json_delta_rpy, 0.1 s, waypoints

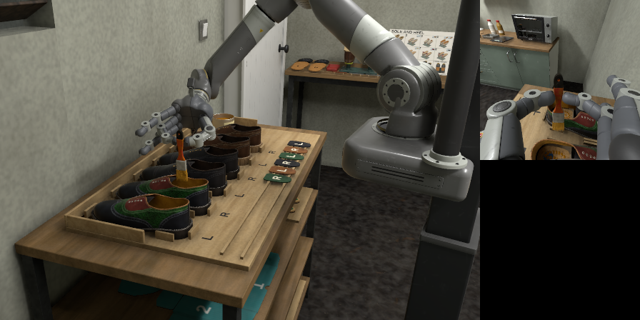R 532 295 235, -33 89 -32, 93 35 1, 12, tips 0 -21 158, 30 95 177, 0 14 160, -30 96 176. Base. Camera -135 1151 641, 46 -80 -39, -86 -50 2

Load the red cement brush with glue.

{"arm": {"position": {"x": 6.9, "y": -61.2, "z": -0.1}, "rotation": {"roll": -5.6, "pitch": -2.3, "yaw": 6.6}, "grip": 0.00, "thumb": {"thumb_x": 0.0, "thumb_y": 3.7, "thumb_z": -2.3}, "middle": {"middle_x": 0.0, "middle_y": -5.5, "middle_z": -2.6}, "ring": {"ring_x": 0.0, "ring_y": 0.6, "ring_z": -0.4}}, "base": {"forward": 0.8, "left": 0.0, "turn_left": 0.0}}
